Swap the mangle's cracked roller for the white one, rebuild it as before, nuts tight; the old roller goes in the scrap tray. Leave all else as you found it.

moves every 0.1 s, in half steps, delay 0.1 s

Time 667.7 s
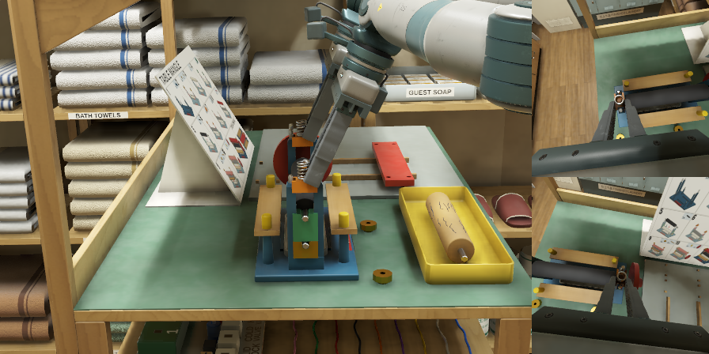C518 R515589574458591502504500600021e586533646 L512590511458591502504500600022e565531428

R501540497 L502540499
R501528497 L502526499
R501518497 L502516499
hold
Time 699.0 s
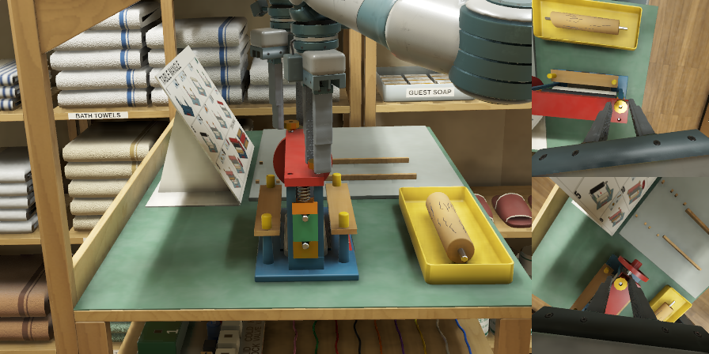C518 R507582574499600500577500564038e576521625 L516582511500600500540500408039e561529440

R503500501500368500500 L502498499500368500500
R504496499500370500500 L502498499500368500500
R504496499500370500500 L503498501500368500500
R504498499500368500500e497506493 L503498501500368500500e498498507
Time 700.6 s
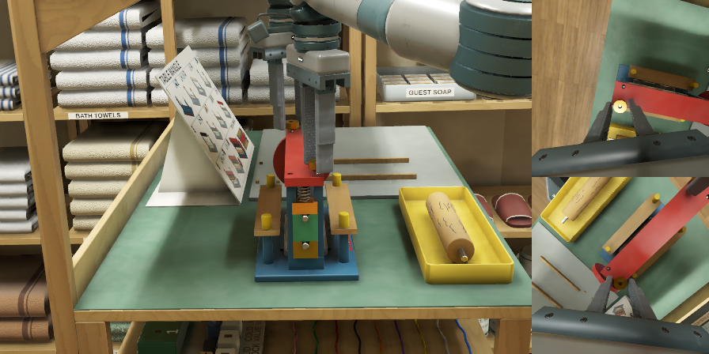C518 R508582574501600500430501428038e576524625 L515582511500600500450500587039e561528440

R502498499498370501500e497504493 L502496499500368500500
R504498500500370500500 L503496501500368500500
R502496499500368500500 L503496501500370500500
R504498499500378500462 L502500499500378500461
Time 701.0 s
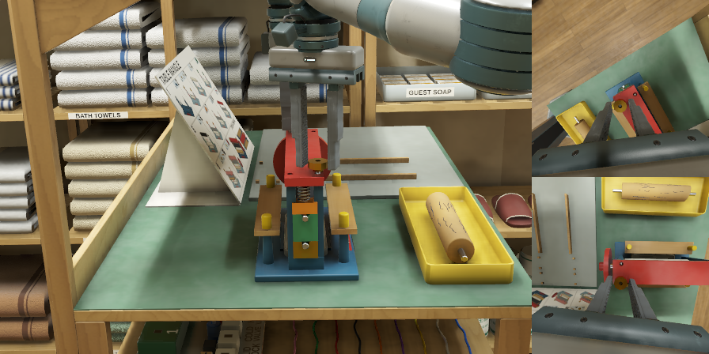C518 R508582574501600500503500400038e576524625 L515582511500600500403500523039e561527440

R502498499500450500500e497500491 L502500499500450500500
R503498501500536500500 L502500499500536500500
R503498501500602500500 L502500499500602500500e501502502
R503498501500626500500 L502500499500626500500
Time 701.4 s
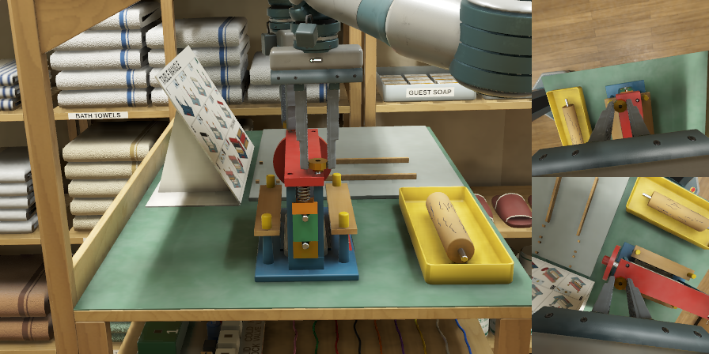C518 R508582574501600500504500400027e576524625 L515582511500600500403500523029e561527440

R503498501500632500500e499502496 L502500499500632500500
R503498501500632500500 L502500499500634500500
R503498501500632500500e499494496 L502500499500632500500
R503498501500632500500 L502500499500632500500
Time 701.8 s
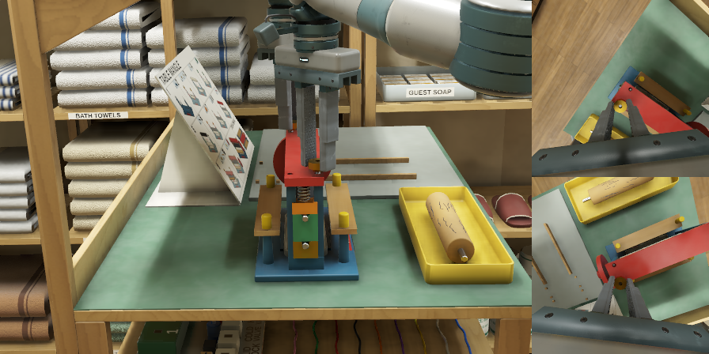C518 R508582574501600499430500429027e576524625 L516582511500600500450500587029e561528440

R503498501500632500500 L502500499500632500500
R503498501500632500500 L502500499500632500500e498504505
R503498501500632500500 L500500500500632500500
R503498501500632500500 L501500502500632500500
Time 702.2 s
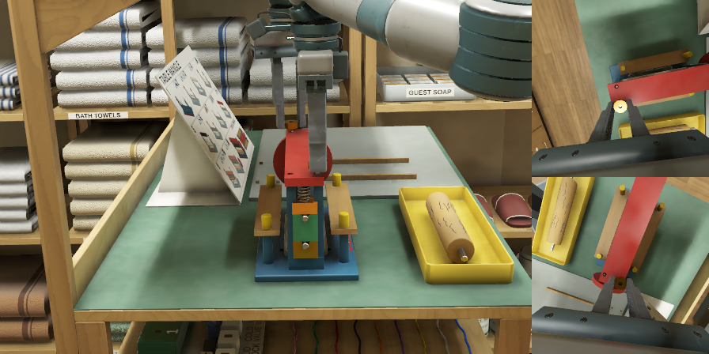C518 R508582574500600499400500502027e576523626 L516582511500600500529500596029e561528441

R503498501500632500500e497498493 L501500502500632500500
R503498501500632500500 L501500502501632502500e501502502
R503498501500632500500 L501500502501632502500
R503498501500632500500e494498489 L501500502500632500500
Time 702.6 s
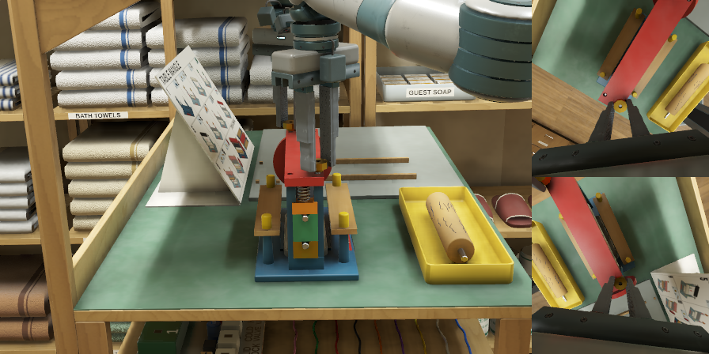C518 R508582574499600499433500574027e576523626 L515582511500600500589500545029e561528441

R502498499500632500500 L503500501500632500500
R503498501500632500500 L503500501500632500500
R503498501500632500500e497494491 L503500501502632499500
R503498501500632500500 L503500501500632500500
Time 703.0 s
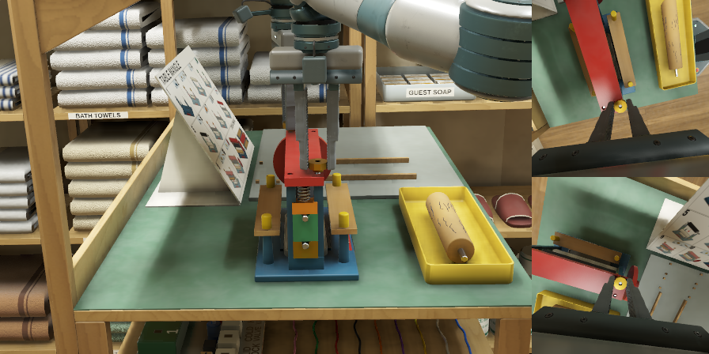C518 R508582574499600500508500600027e576522626 L515582511500600499594500466029e561529441

R503498501500632500500 L503500501500632500500e498502505
R503498501500632500500 L503500501500632500500
R503498501500632500500 L503500501500632500500
R503498501500632500500 L503500501500630500500
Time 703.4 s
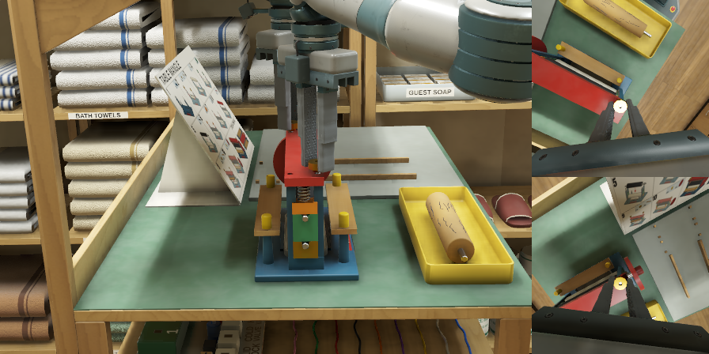C518 R508582574500600501578500563027e576521625 L515582511500600500540500408029e561529440

R503498501500632500500e498500490 L503500501500630500500e500502504
R503498501500632500500 L503500501500632500500
R503498501500630500500 L503500501500632500500
R503498501500626500500e497498491 L503500501500628500500
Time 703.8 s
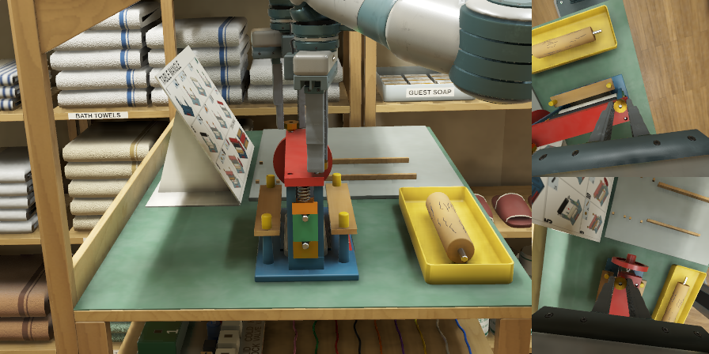C518 R508582574500600501599500487027e576521625 L515582511500600500461500408029e561529440

R503498501500590500500 L503500501500592500500
R503498501500548500500
hold
hold
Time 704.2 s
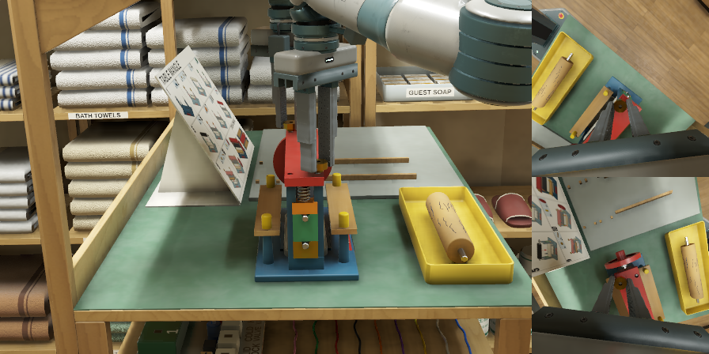C518 R508582574500600501586500449027e576520625 L515582511500600500428500431029e561529440

hold
R503498501500454500511 L503500501500454500510
R503498501500410500500e499504496 L503500501500410500500e500498506
R503498501500378500500 L503498501500376500500
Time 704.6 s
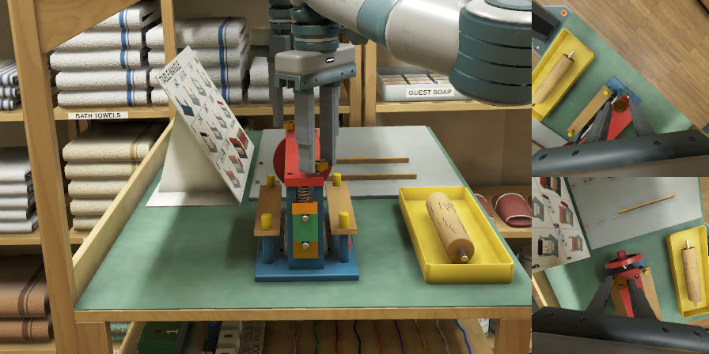C518 R508582574500600501595500470038e576520625 L515583511500600500445500416039e561530440

R502498499500370500500 L502496499500370500500
R504498499500368500500 L504498499500368500500
R504500499500368500500e499508496 L504498499500368500500e500500504
R503500501500368500500 L502498499500368500500
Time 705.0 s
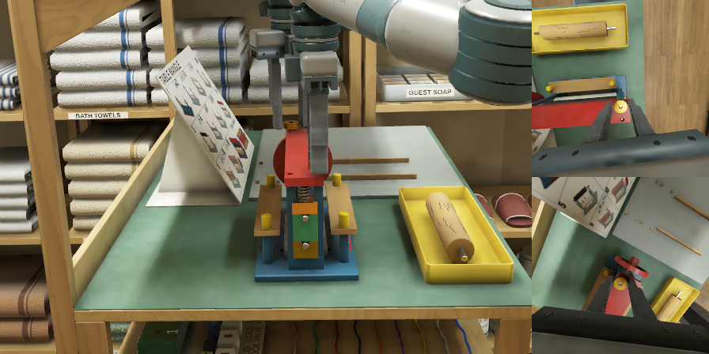C518 R508582574500600501588500548038e576522625 L515583511500600500523500403039e561529440

R503498501500368500500 L502496499500368500500
R502496499500368500500e498506494 L502498499500368500500e498498507
R502498499500368500500 L503498501500370500500
R502498499500368500500 L503498501500370500500
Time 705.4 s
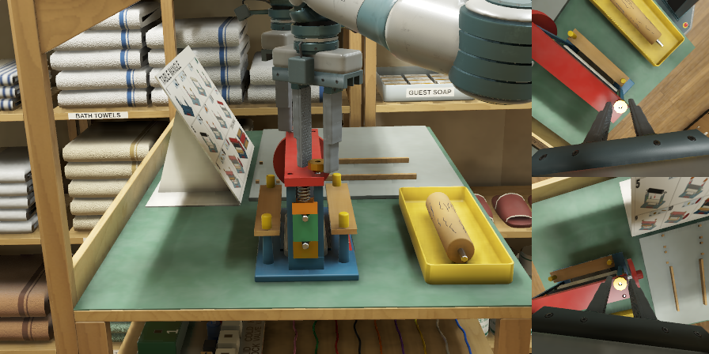C518 R508582574499600500525500597038e576522625 L515582511500600500586500450039e561529440

R504498500500368500500e498504494 L504498500500368500500
R504498500500368500500 L502498499500368500500
R503498501500368500500 L502498499500368500500e500498504
R503498501500368500500 L502498499500368500500
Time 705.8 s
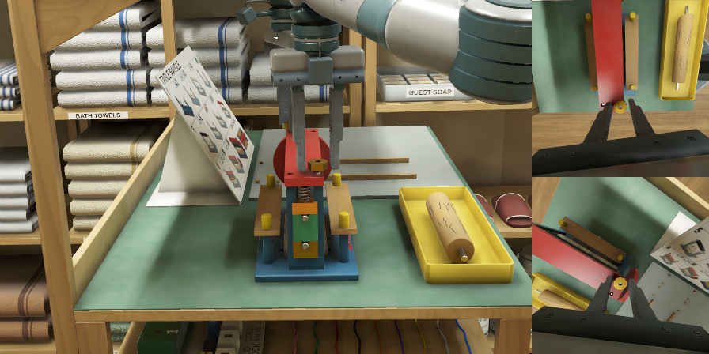C518 R508582574500600499447500585038e576523626 L515582511500600500596500528039e561529440

R502498499500368500500e497506491 L503498501500368500500
R502496499500368500500 L503496501500370500500
R504498499500368500500 L503498501500370500500
R504500499500370500500 L504498499500370500500
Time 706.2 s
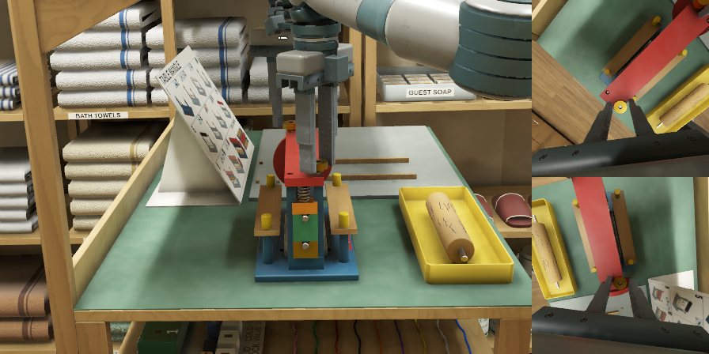C518 R508582574501600500402501519038e576523625 L515582511500600500546500589039e561528440

R503500501500370500500e498504494 L502498499500368500500e500500506
R503498501498368501500 L502498499500368500500
R503496501499368503500 L503498501500368500500
R504498500500368500500 L503498501502368499500e498502505
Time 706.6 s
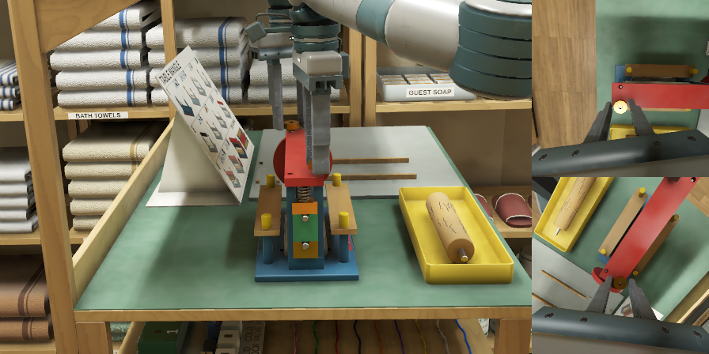C518 R508582574501600499418500442038e576524625 L515583511500600500467500594039e561528441

R503498501501368502500 L503498501502368499500
R502498499500368500500e496500489 L502498499500368500500
R502498499500368500500 L504498500500370500500e501498502
R502498499500368500500 L503498501500370500500
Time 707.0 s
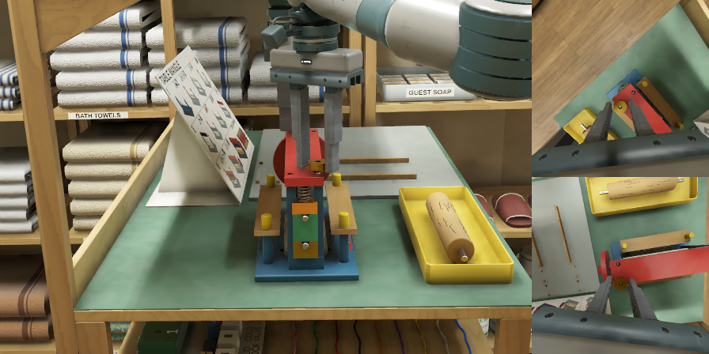C518 R508582574501600500486501401038e576524625 L515583511500600500409500541039e561528440

R503496501500384500462 L503496501500384500462
R503498501498458501500e496504495 L502498499500458500500
R503498501498544501500 L503498501500544500500
R503498501500606500500 L502500499500606500500
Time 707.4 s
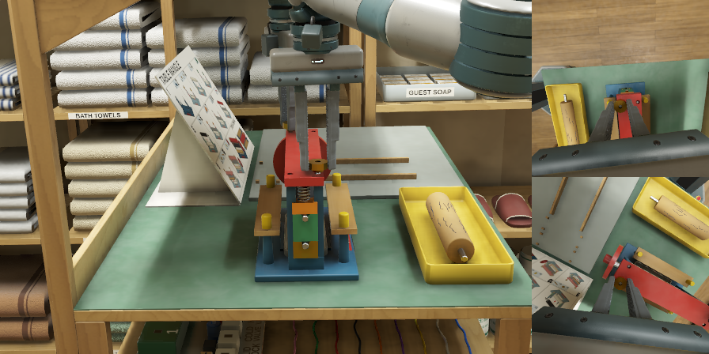C518 R508582574501600500521500402027e576525625 L515582511500600500400500508028e561527440

R503498501500628500500e497496493 L502500499500628500500
R503498501500634500500 L502500499500632500500e501502502
R503498501500632500500 L502500499501632502500
R503498501500632500500 L502500499500632500500
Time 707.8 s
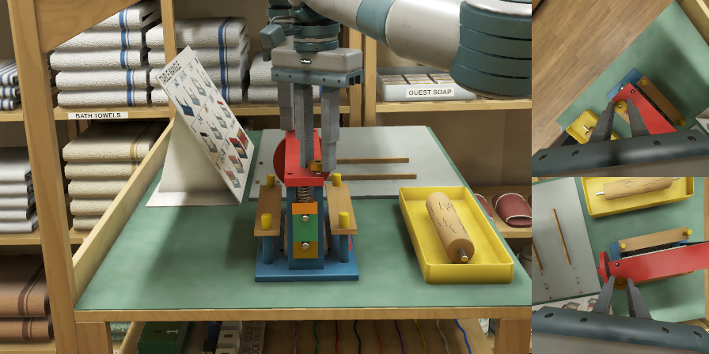C518 R508582574501600500444500417027e576524625 L516582511500600500436500577028e561528440

R503498501500632500500 L502500499500632500500
R503498501500632500500e498500494 L502500499500632500500e498502505
R503498501500632500500 L503500501500632500500
R503498501500632500500 L503500501500632500500
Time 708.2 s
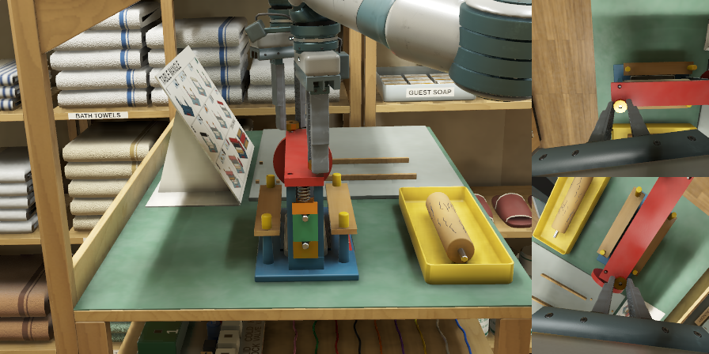C518 R508582574500600499401500483027e576524625 L516582511501600500512500599028e561528441

R503498501500632500500e499500496 L503500501500632500500
R503498501500632500500 L503500501501632502500
R503498501500632500500e498496494 L503500501501632502500
R503498501500632500500 L503500501500632500500
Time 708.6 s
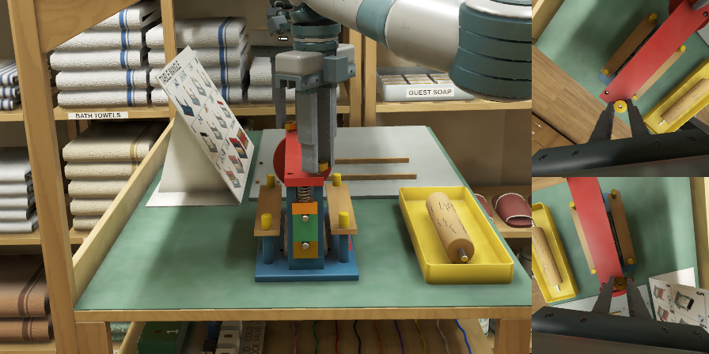C518 R508582574500600499420500560027e576523626 L515583511500600500580500560028e561529440

R503498501500632500500 L503500501500632500500e500498504
R503498501500632500500e497494491 L503500501500632500500
R503498501500632500500 L503500501500632500500
R503498501500632500500 L503500501500632500500
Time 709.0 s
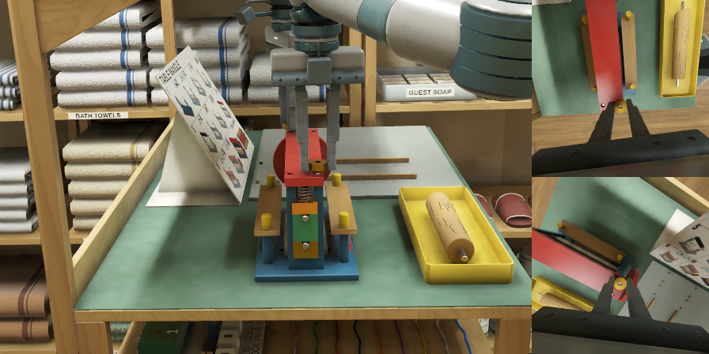C518 R508582574499600500489500599027e576522626 L515583511500600500598500483028e561528440

R503498501500632500500 L503500501500632500500
R503498501500632500500e497498491 L503500501500632500500
R503498501500632500500 L503500501500632500500
R503500501500632500500 L503500501500630500500
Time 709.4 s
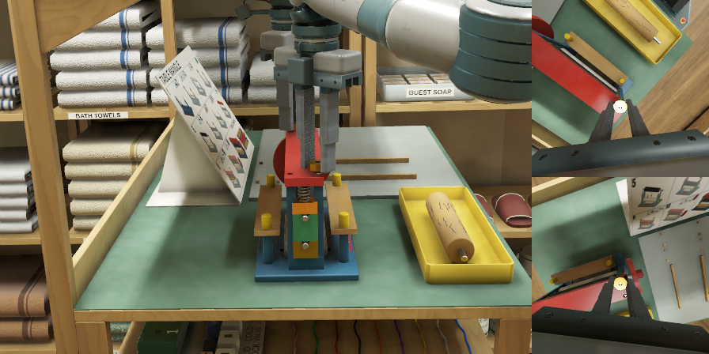C518 R508582574499600500565500576027e576522626 L515583511500600500555500416028e561529440

R503500501500630500500e497498491 L503500501500630500500e500502504
R503500501500630500500 L503500501500632500500
R503500501500632500500 L503500501500632500500
R503500501500632500500e496494489 L503500501500632500500
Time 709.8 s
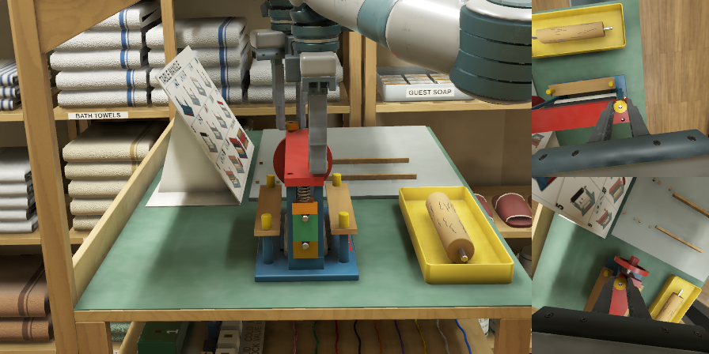C518 R508582574500600501600500506027e576521625 L515583511500600500477500403028e561529440

R503500501500624500500 L503500501500624500500
R503500501500586500500 L503500501500586500500
R503498501500544500500 L503500501500544500500
hold
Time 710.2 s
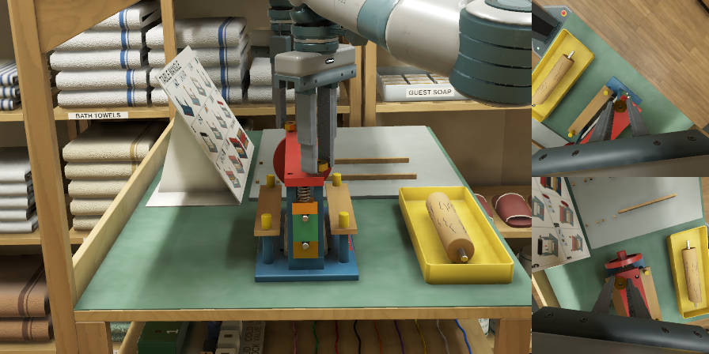C518 R508582574500600501587500450027e576520625 L515583511500600500428500431028e561530440

hold
hold
R503498501500454500511 L503500501500454500510e500496504
R503498501500410500500 L503500501500408500500
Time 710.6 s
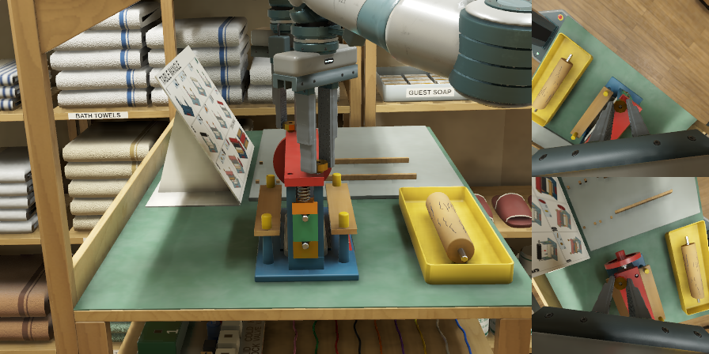C518 R508583574500600501589500455038e576520625 L515583511500600500431500428038e561530440

R503498501500378500500e495506493 L502498499500376500500
R502498499500370500500 L502494499500370500500
R502498499500368500500 L504496499500368500500
R504500499500368500500 L504498499500368500500
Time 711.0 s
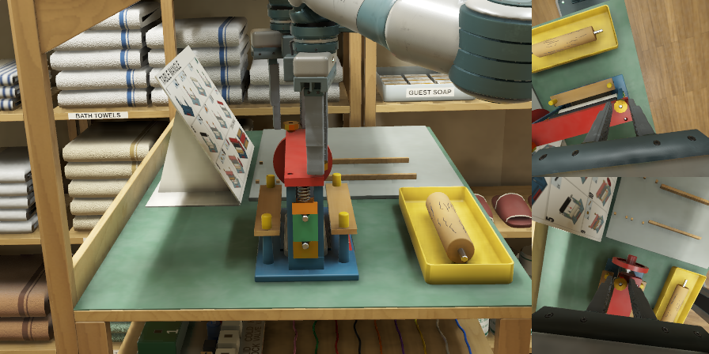C518 R508582574500600501595500530038e576521625 L515583511500600500502500400038e561529440

R502498499500368500500e499510496 L502500499500368500500
R503498501500368500500 L500498500500368500500
R503498501500368500500 L503498501500368500500e500498504
R504498500500368500500e499506496 L503498501500368500500
